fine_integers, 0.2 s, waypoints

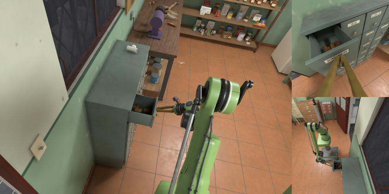R 200 -667 102, 74 -26 -62, -32 -95 0, 0. Camera 265 202 1151, 3 -67 -74, -98 -18 12
19957,-66686,10174,26639,-4426,12950,0

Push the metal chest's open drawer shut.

24096,-66569,10155,26647,-4389,12968,96
